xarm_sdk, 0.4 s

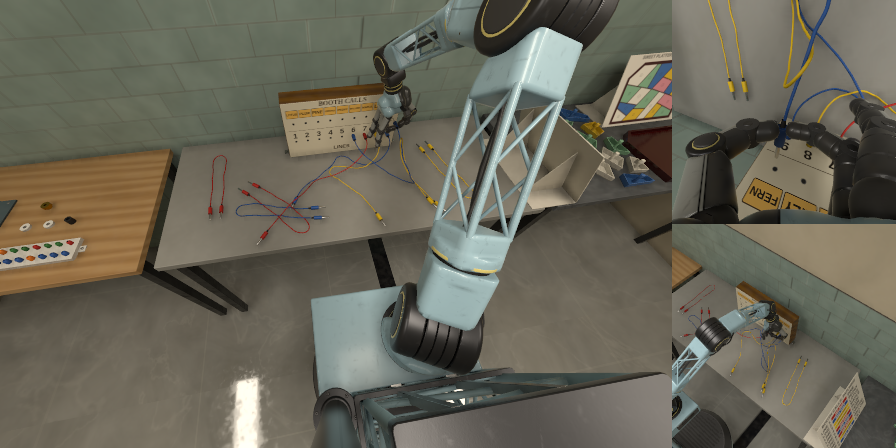R 795 -164 169, 9 -29 -95, -16 94 -30, 7, tips 0 -18 157, 30 94 176, 0 12 159, -30 103 173. Base. Camera 8 193 781, 52 -8 -85, -14 -99 0
arm.set_servo_cartesian([794.9, -163.6, 168.9, -162.5, 2.0, -169.9])
arm.set_gripper_position(39)
arm.move_thumb(0.0, -18.0, 156.9)
arm.move_index(30.3, 93.9, 176.0)
arm.move_middle(0.0, 12.3, 159.2)
arm.move_ring(-30.3, 103.3, 173.2)
base.move(0.0, 0.0, 0.0)

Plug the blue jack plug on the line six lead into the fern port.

arm.set_servo_cartesian([809.0, -160.4, 164.9, -162.3, 1.9, -169.6])
arm.set_gripper_position(0)
arm.move_thumb(0.0, -6.9, 150.7)
arm.move_middle(0.0, -6.8, 147.9)
arm.move_ring(-30.3, 108.1, 169.9)
base.move(0.2, 0.0, 0.0)
